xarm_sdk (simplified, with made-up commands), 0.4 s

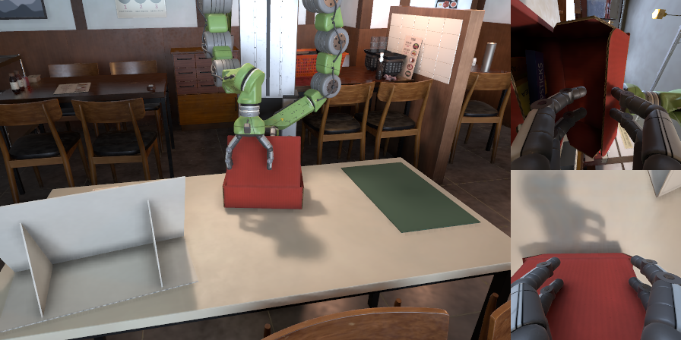R 562 -47 149, 19 0 -98, 1 -100 0, 104, tips 19 -60 147, 18 60 147, -18 60 146, -18 -61 146. L 441 5 153, 100 0 9, -9 0 100, 35, tips 18 29 147, 18 -22 146, -18 -22 146, -18 30 147. Base. Camera 1573 19 622, -90 -4 -44, -4 100 -1
right.set_servo_cartesian([561.9, -46.6, 148.6, 180.0, -10.7, 0.3])
right.set_gripper_position(698)
right.move_thumb(18.7, -60.0, 146.9)
right.move_index(18.4, 59.5, 146.9)
right.move_middle(-18.4, 60.0, 146.2)
right.move_ring(-18.4, -60.5, 146.1)
left.set_servo_cartesian([441.1, 5.4, 153.5, 84.7, -0.3, 89.8])
left.set_gripper_position(237)
left.move_thumb(18.3, 29.4, 146.5)
left.move_index(18.4, -21.8, 146.0)
left.move_middle(-18.4, -21.9, 146.4)
left.move_ring(-18.4, 29.6, 146.6)
base.move(0.0, 0.0, 0.0)

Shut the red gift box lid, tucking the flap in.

right.set_servo_cartesian([516.5, -46.5, 188.7, 179.8, -10.1, 0.4])
right.set_gripper_position(699)
right.move_index(18.4, 59.5, 146.7)
right.move_middle(-18.4, 59.2, 145.9)
right.move_ring(-18.4, -60.0, 147.0)
left.set_servo_cartesian([433.4, 6.6, 136.6, 97.3, -0.5, 90.2])
left.set_gripper_position(122)
left.move_thumb(18.3, 20.5, 145.3)
left.move_index(18.4, -13.7, 143.9)
left.move_middle(-18.4, -12.8, 144.4)
left.move_ring(-18.4, 17.3, 144.6)
base.move(0.0, 0.2, 0.0)
